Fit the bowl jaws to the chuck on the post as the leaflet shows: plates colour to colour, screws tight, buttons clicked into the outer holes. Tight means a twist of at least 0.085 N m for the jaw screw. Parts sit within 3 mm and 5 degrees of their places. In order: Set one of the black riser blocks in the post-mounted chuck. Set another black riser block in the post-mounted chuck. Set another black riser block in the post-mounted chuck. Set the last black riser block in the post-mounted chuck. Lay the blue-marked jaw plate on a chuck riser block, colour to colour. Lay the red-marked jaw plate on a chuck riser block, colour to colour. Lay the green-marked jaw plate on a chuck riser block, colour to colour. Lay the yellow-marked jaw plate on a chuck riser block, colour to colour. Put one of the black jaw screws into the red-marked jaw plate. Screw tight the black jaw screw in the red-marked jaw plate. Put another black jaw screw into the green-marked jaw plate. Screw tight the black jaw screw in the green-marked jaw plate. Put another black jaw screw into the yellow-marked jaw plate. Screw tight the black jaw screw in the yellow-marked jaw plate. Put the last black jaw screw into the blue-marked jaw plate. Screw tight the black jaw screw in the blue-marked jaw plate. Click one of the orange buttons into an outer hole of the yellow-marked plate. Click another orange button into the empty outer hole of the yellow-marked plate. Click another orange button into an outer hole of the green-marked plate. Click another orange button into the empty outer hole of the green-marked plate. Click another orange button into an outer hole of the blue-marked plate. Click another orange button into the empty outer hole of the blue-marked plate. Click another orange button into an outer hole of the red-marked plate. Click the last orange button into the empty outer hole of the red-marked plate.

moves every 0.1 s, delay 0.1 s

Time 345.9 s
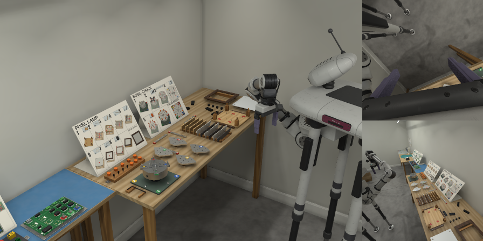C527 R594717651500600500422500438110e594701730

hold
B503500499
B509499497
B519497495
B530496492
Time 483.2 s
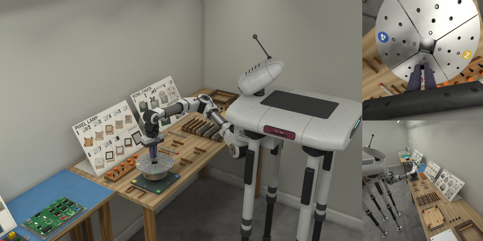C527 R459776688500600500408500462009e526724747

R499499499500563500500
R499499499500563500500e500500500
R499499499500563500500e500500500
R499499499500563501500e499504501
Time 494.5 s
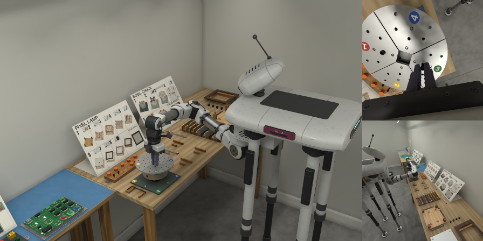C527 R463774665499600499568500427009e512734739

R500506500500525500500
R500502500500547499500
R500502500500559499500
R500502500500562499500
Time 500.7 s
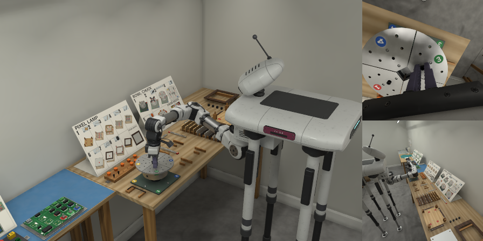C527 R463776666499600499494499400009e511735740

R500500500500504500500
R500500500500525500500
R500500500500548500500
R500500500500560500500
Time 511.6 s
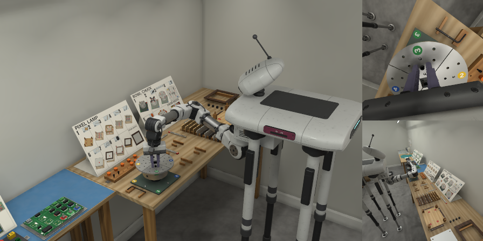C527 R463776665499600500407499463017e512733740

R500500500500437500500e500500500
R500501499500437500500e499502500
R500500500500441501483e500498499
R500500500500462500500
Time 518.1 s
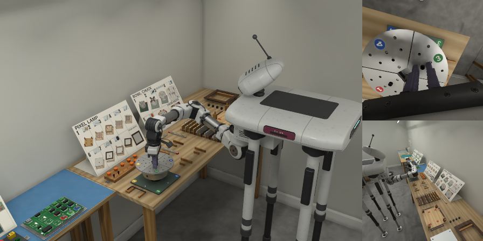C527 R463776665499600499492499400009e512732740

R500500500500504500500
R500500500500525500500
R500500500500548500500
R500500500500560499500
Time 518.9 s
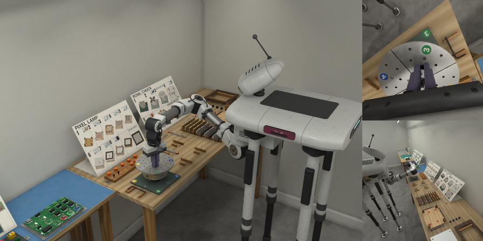C527 R463776666500600500407500462009e515723738

R499500499499563500500e501498500
R499500499499563500500e499503500
R499500499500563500500e500499500
R499500499500563500500e499503501
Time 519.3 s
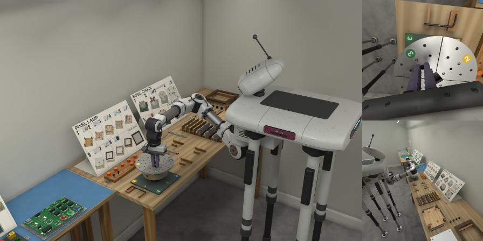C527 R463776666500600500413500549009e516723738

R499500499500563500500e500499500
R498500499499563500500e499504501
R498499499499563501500e501499500
R498499500500563501500e499502500
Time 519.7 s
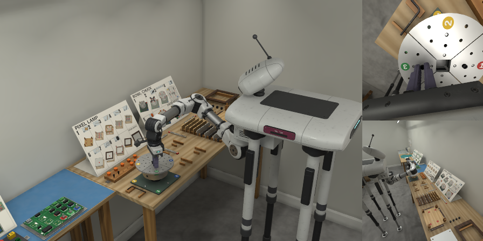C527 R463776665500600499483501599009e515723739

R498499500500563500500e500498499
R498499500500563500500e499502500
R498499500500563500500e501498500
R498499500500563500500e499502500
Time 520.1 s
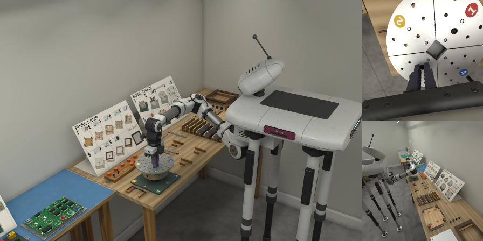C527 R463776665500600499566501575009e515723738

R498499500500564500500e501498500
R498499500500563500500
R499499501500559500510
R499499501500538500508
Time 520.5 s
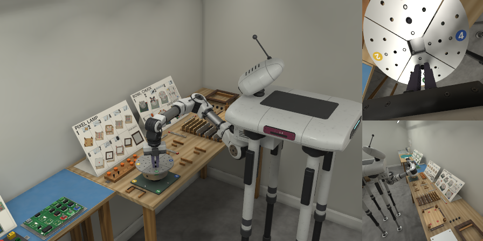C527 R463776665500600499600500495009e517719738

R499499501500516500500
hold
hold
hold
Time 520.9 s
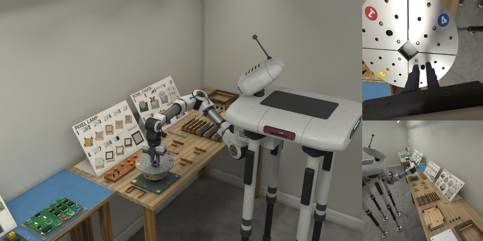C527 R463776666500600499596500471019e518717737

hold
hold
hold
hold
R500500500501475500500e495512503
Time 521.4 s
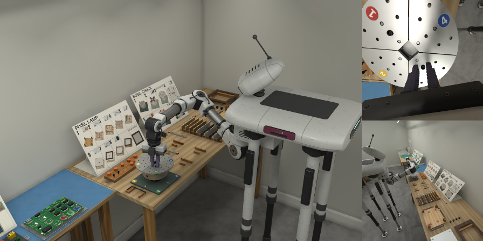C527 R463776665500600499596500472017e518717737

R500500500501450501500
R500501500500438501500
R500501500500437500500e491524504
R500500499501437500500
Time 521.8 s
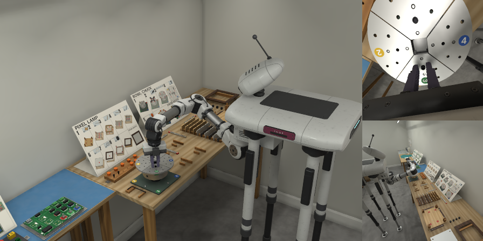C527 R463776666499600499588501547017e515726739

R500500499501437500500
R500501500500437500500e493521501
R500500500500437500500e496513501
R500500500500437500500e499503500
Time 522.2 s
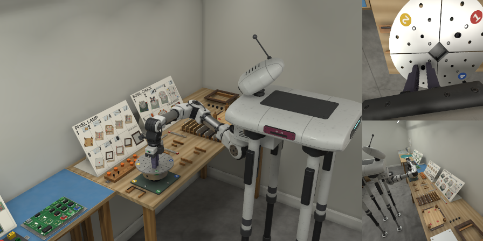C527 R463776665500600499529501596017e512732739

R500499500500437501500
R500500500500437501500e501500501
R500501500500437500500
R500500500501437500500e501496500
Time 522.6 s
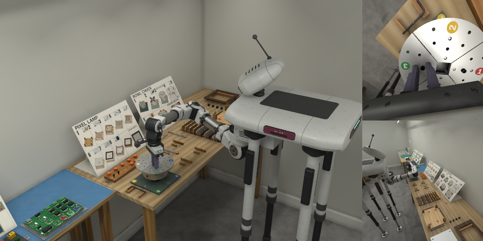C527 R463776665499600499443500582017e512734740

R500500500500437500500e501497500
R500499501500437501500
R500500500500437500500e501500501
R500501500500437500500
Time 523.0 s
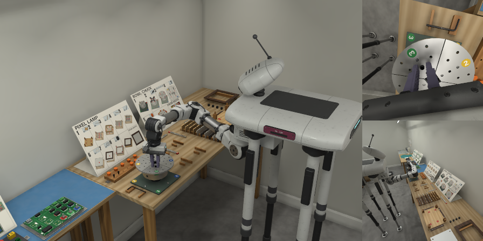C527 R463776665499600499400499496017e512734740

R500500500500437500500e502494500
R500500500500437500500
R500499500500437501500e500500500
R500501499500437500500e501500501
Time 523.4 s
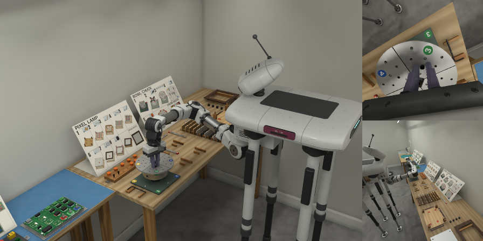C527 R463776665499600499441499419017e511734740

R500500500500441500483
R500500500500462500500
R500500500500484500500
hold
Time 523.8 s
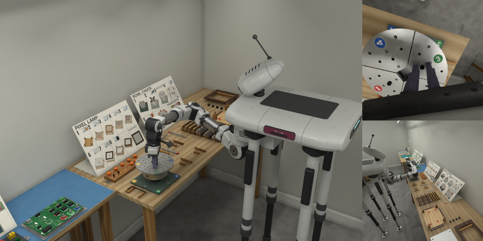C527 R463776665500600499493499400011e511735739

hold
hold
R500500500500505500500
R500500500500525500500
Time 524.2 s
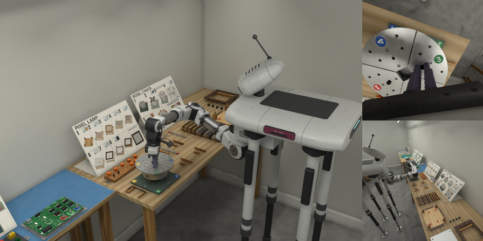C527 R463776666500600499492499400009e511735740

R500500500500548500500
R500500500500560500500
R500499499500563500500e508476498
R500499499500563500500
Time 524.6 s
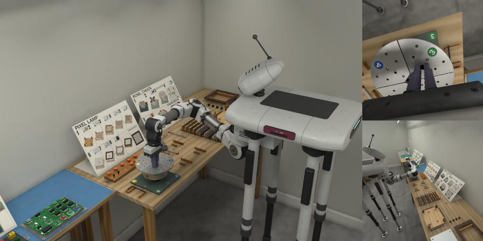C527 R463776666499600499425499434009e514728739

R500499499500563500500e507481498
R499499499499563500500e502493498
R499499499499563500500e501497499
R499499499499563500500e499502500
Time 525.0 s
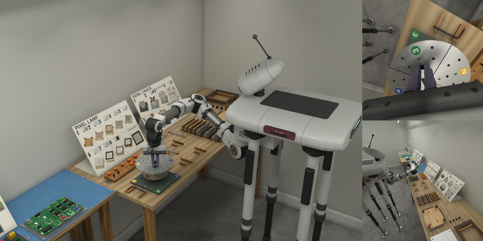C527 R463776666500600500402500517009e516723739

R499499499500563500500e500500500
R499499499500563500500e499502500
R498499499499563500500e500499500
R498499499499563500500e499502500
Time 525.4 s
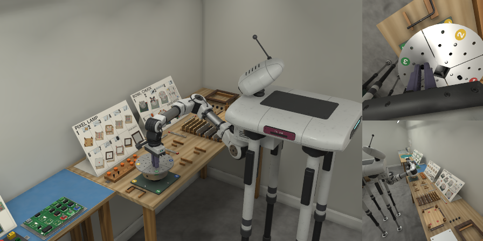C527 R463776666500600500452500588009e515723739

R498499499500563500500e500500500
R498499500500563500500e499502500
R499499500500563500500e500499500
R500499500500563500500e500501501
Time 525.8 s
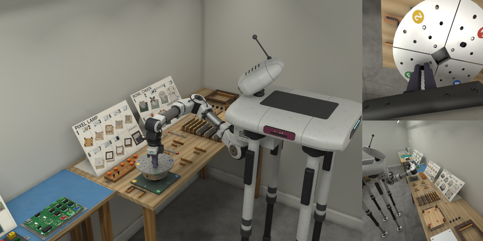C527 R463776666500600499538501593009e515723739

R500499499500564500500e502495499
R500499499500564500500e500500500
R499499499500564500500
R499499499499563500500e505486497
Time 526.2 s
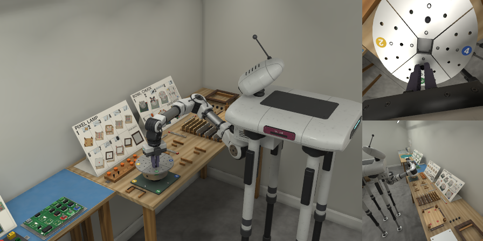C527 R463776665500600500592500539009e515723738

R499499500499559500510e505487497
R499499500500539500508e502495499
hold
hold
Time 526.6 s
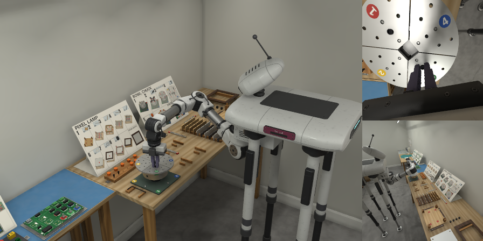C527 R463776665500600500596500472017e517719737

hold
R500500500500500500500
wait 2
R500490500
R499480501500499500500
R496477502500493500500
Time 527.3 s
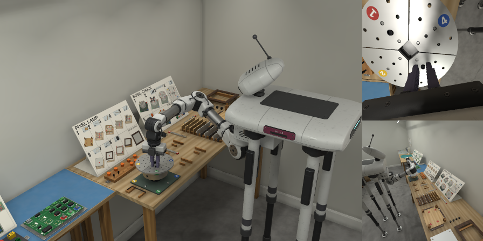C527 R463773665500600500596500472017e517717737

R492482503500487500500
R485489505500478500500
R480494508500470500500e488515498
R475498510500461500500e485520498
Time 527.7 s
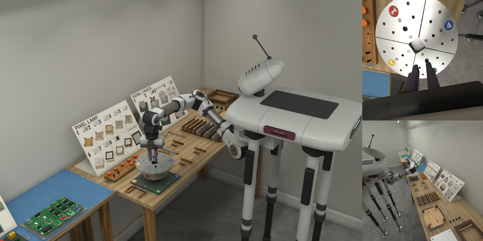C527 R458766667500600499600500495017e515719736

R470500512500454500500e483521495
R467501513501449500500e483519493
R466501513501446500503
R466501513500445501500
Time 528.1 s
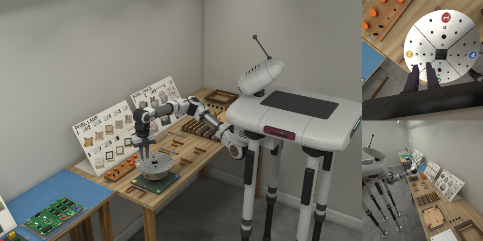C527 R446766672500600500582500558017e507727733

R465501513500445500500e486506487
R465501514500445500500e488499485
R465500513500445501500
R465500513500445501500
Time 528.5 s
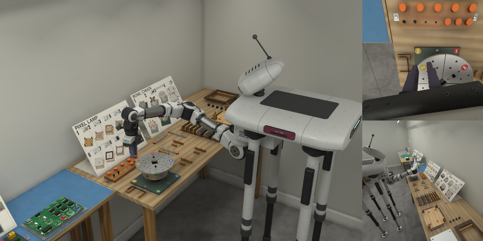C527 R431766677501600499517500599020e502729727

R466502513500446500500
R469505512500450500500
R473508511500456501500
R478514509500464501500
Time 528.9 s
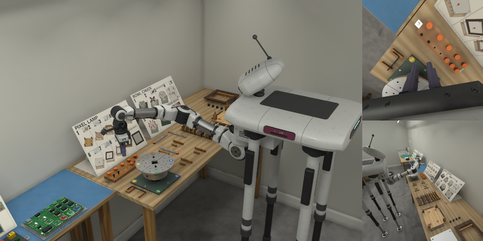C527 R418767682501600500447501585020e495732719

R482521507500473501500
R488529504500482500500
R494533502500490500500
R498530501
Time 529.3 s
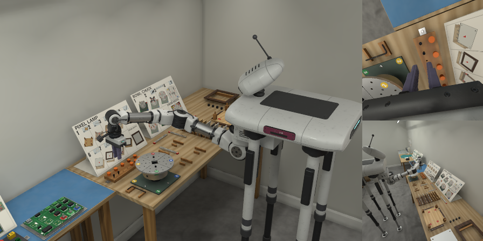C527 R411777685500600500421501561020e493738717

R499522500501499501500
R500511500
R500504500500500500500
hold
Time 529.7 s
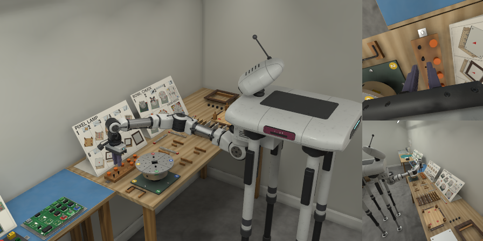C527 R411784685500600501420499560020e493741718

hold
R500508500
R500517500
R500523500
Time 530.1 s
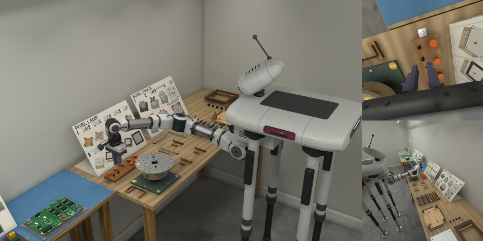C527 R411787685500600500420500560020e493742719

R499523500
R500519500
R500514500
R500508500
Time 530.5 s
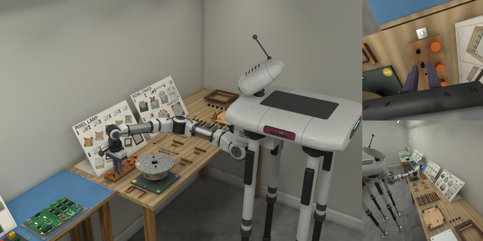C527 R411795685500600500420500560020e493746720

hold
hold
R500499500500500500480
hold
hold
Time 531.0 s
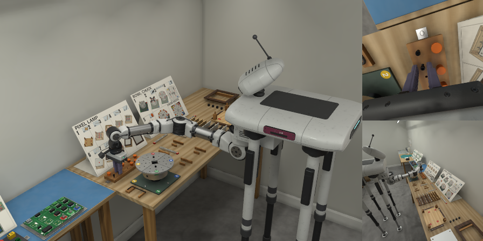C527 R411796685500600500420500560020e493747720

hold
hold
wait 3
R500491500
R500479500
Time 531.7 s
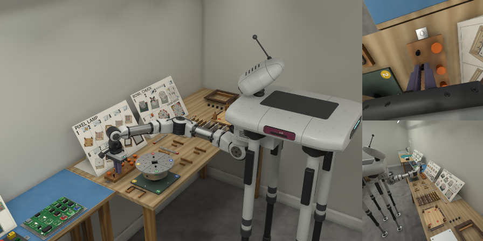C527 R411796685500600500420500560009e493746720

R500466500500499500500
R501458499500498500500
R504452498500492500500
R507450498500485500500
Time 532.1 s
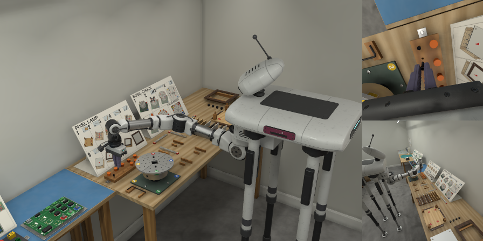C527 R411782685500600500419500558009e493738718

R511455498500477500500
R514463497500471500500
R518471495499463500500e509481507
R521477494499456499500e512484510
